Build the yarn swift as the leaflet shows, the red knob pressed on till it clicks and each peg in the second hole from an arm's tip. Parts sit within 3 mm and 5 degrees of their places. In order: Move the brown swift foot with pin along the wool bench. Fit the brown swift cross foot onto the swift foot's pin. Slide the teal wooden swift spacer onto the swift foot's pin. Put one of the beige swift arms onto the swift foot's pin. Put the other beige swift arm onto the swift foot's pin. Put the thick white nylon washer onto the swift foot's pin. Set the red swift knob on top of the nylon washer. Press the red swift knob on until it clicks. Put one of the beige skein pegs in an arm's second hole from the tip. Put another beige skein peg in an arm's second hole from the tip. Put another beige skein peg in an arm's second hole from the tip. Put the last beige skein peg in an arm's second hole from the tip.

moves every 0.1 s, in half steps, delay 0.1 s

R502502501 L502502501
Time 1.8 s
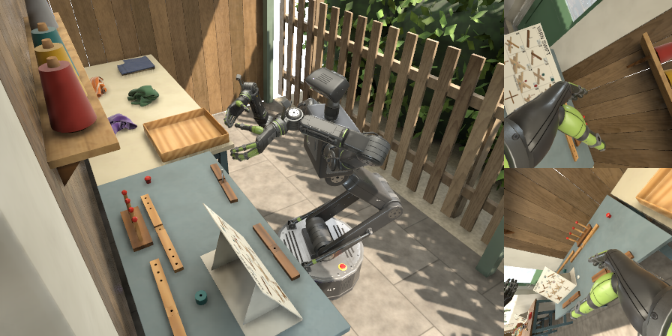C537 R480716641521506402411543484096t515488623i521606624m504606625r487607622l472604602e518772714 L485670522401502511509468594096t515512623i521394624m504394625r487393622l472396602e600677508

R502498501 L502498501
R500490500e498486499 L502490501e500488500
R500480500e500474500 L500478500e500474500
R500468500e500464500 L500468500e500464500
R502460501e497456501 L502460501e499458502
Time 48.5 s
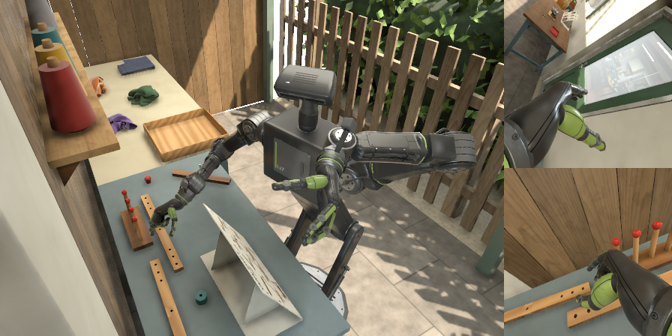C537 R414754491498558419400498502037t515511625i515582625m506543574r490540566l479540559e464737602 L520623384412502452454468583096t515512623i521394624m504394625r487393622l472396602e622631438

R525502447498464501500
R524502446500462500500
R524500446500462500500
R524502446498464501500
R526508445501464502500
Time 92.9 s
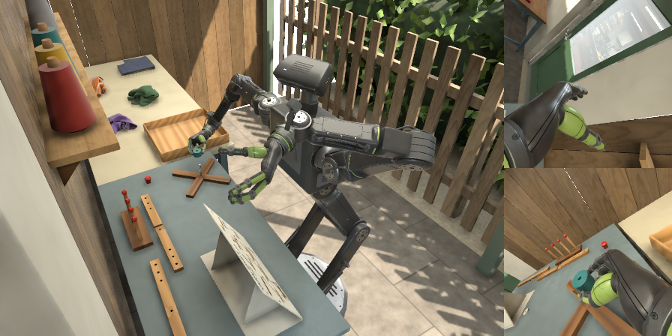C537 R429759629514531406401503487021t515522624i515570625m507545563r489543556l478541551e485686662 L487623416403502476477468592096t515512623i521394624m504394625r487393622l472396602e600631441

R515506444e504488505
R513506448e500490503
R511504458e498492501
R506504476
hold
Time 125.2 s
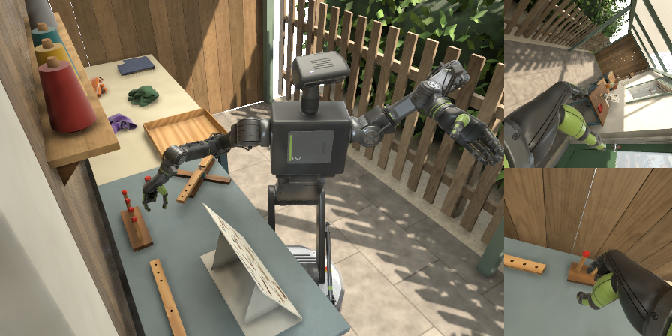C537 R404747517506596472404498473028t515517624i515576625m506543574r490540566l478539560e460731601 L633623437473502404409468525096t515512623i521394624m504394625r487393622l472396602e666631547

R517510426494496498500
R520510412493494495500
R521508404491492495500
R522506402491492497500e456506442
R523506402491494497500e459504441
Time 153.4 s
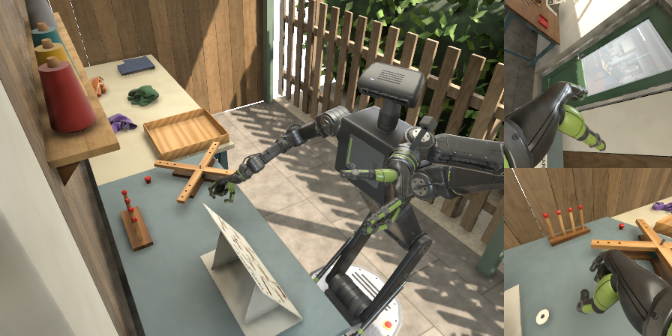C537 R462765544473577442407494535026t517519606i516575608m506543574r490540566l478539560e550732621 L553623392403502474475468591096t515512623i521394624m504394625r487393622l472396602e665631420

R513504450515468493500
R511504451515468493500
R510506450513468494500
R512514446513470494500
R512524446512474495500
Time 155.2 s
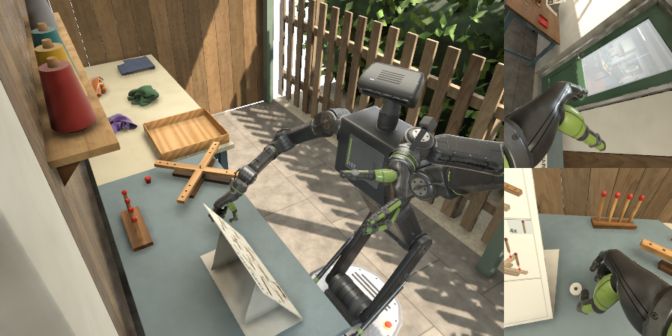C537 R468775522502588453400500495026t517519606i516575608m506543574r490540566l478539560e535732610 L553623392403502474475468591096t515512623i521394624m504394625r487393622l472396602e665631420

R513540478
R508538485
R507530489
R505516496
R503506500
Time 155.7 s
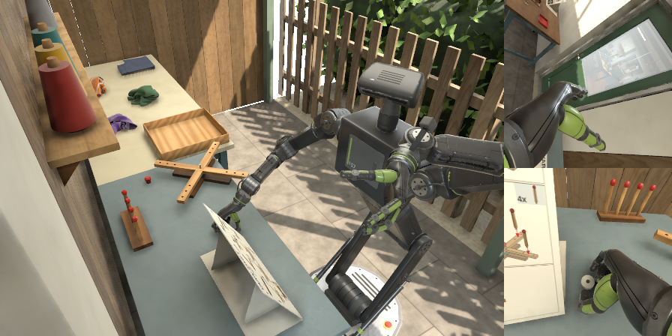C537 R471784516502588453400500495026t517519606i516575608m506543574r490540566l478539560e537738604 L553623392403502474475468591096t515512623i521394624m504394625r487393622l472396602e665631420

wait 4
R500502503
hold
hold
hold
R501502502
R501506502
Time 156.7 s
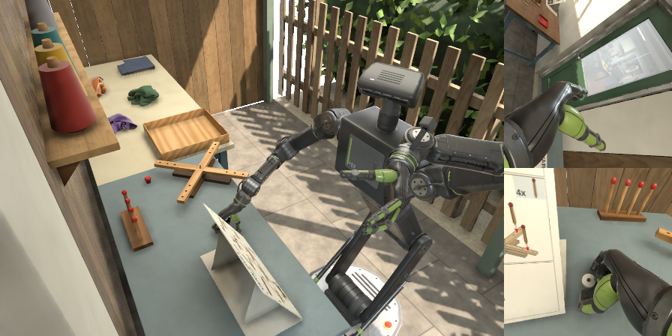C537 R471785517502588453400500495026t517519606i516575608m506543574r490540566l478539560e538739604 L553623392403502474475468591096t515512623i521394624m504394625r487393622l472396602e665631420

R500508500
R502508499
R503508500
R503508500
R501502502
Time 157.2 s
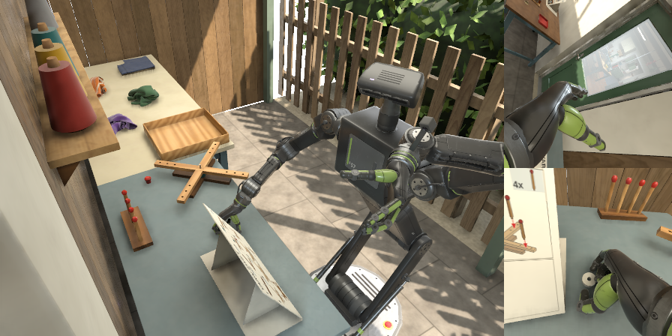C537 R471787517502588453400500495026t517518606i516575608m506543574r490540566l478539560e538739604 L553623392403502474475468591096t515512623i521394624m504394625r487393622l472396602e665631420

Rt499500500
hold
Ri500501500
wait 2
Rt499501500i500499500
Rt500505500i500495500
hold
R501504502i500495500
Ri501495500
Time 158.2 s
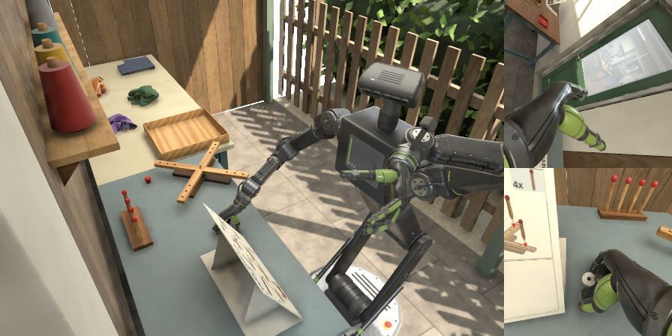C537 R471787517502588453400500495021t517522606i517572608m506543574r490540566l478539560e538739604 L553623392403502474475468591096t515512623i521394624m504394625r487393622l472396602e665631420

Ri501495500
R500504500t499496500i500495500
Ri500495500
Ri500495500
Ri500495500
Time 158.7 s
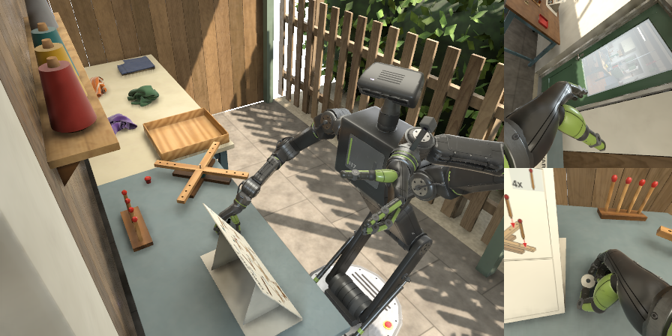C537 R471787517502588453400500495018t517521606i518565608m506543574r490540566l478539560e538739604 L553623392403502474475468591096t515512623i521394624m504394625r487393622l472396602e665631420

R503504500i500495500
Rt499500500i500499499
R503506500t500503500i501498498m500500498r500500498l501501498
Rt500504500m500500497r500500497
Rt500504500i501497499m500500497l501500497
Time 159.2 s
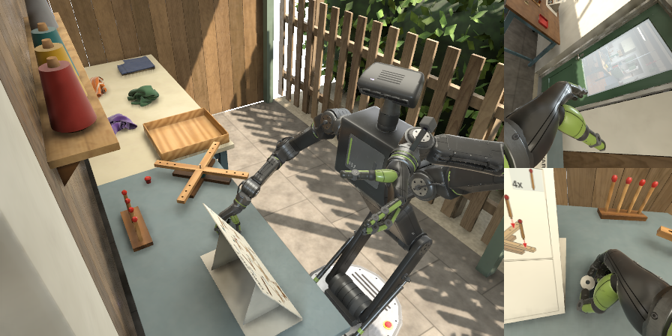C537 R471787517502588453400500495017t517520606i518561608m506543574r490540566l478539559e538739604 L553623392403502474475468591096t515512623i521394624m504394625r487393622l472396602e665631420

Ri500496499m500500497r500500497l500500498
R500504500500500500500i500495498m500500497r500500497l500500498
Rm500500497r500500497l500500498
Rt499502499m500500497r500500497l501501498
R500502500
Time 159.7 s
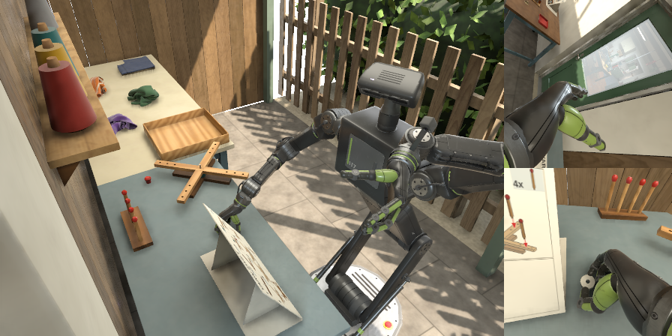C537 R471787517503588453400500495015t518523606i518562608m507543568r490540560l479540555e538739604 L553623392403502474475468591096t515512623i521394624m504394625r487393622l472396602e665631420

R501500502m500500497r500501498l500501498
R501496502
R498490501t499501500i501496499m500501499
R500484500t499500500m500501501
R498472507500502500500m500500502r500501501l500500501
R496458517500506500500
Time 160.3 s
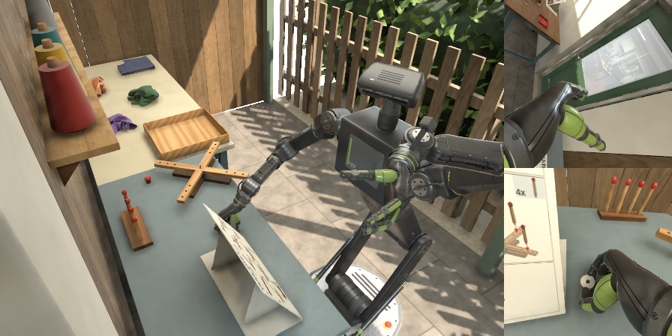C537 R471785516503588453400500495016t517522607i518562608m507544565r490541559l479541553e537739604 L553623392403502474475468591096t515512623i521394624m504394625r487393622l472396602e665631420

R488454536500516500500t500501499m500500502
R480466564500526500500
R473476580500534500500
R471482584500536500500e511482532
R473482583500536500500e509480529
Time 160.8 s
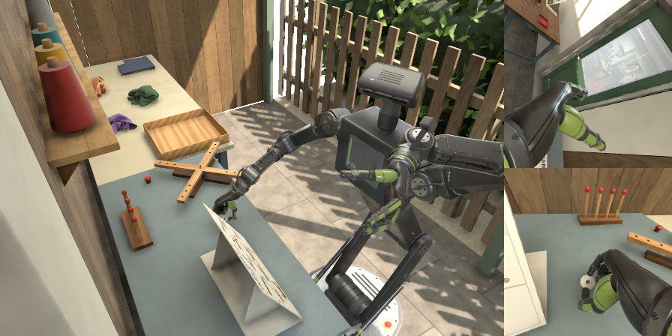C537 R466775529493588454401500514016t516522607i518561608m507544568r490542560l478541554e539735611 L553623392403502474475468591096t515512623i521394624m504394625r487393622l472396602e665631420

R473484583500536500500e511484525
R472484581500538500500e510486521
R472484581500538500500
R472484581502536499500
R473484583502536499500
